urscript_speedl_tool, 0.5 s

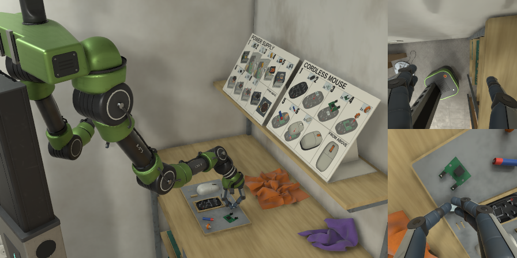R 132 1083 1426, 0 100 -2, -100 0 5, 1, tips 0 -10 145, 12 6 146, -12 11 147. L -362 980 1776, -10 99 -2, 98 10 16, 126, tips 0 75 145, 12 -74 147, -12 -74 147. Camera 1972, -1 46 89, 100 3 0

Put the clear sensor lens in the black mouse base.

speedl(in_tool([-0.013, 0.068, -0.050, 0.33, -0.71, 0.71]), a=5) # right
rq_move(255) # right
set_thumb([0.000, 0.000, 0.000]) # right
set_index([0.000, 0.000, 0.000]) # right
set_middle([0.000, 0.000, 0.000]) # right
speedl(in_tool([0.000, -0.001, 0.000, 0.00, 0.00, 0.00]), a=5) # left
rq_move(0) # left
set_thumb([0.000, 0.000, 0.000]) # left
set_index([0.000, 0.000, 0.000]) # left
set_middle([0.000, 0.000, 0.000]) # left
